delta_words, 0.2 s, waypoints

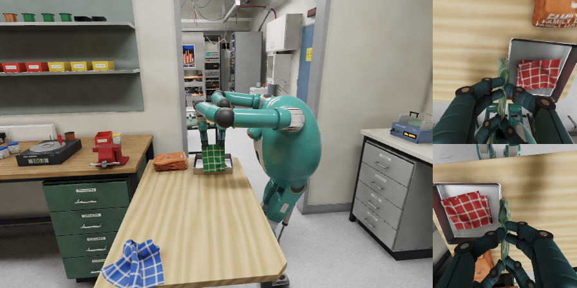R 15 466 1375, -11 99 -3, 6 -3 -100, 0, tips 0 -7 142, 12 8 144, -12 6 144. L -73 468 1376, 11 99 -1, -5 2 100, 0, tips 0 8 143, 12 -8 144, -12 -8 144. Base. Camera 668, -1 32 95, 100 2 0

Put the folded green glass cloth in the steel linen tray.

R down 1 away 5t500522486i500482491m500481490 L down 1 away 5t500476485i500518491m500519490 B500500500
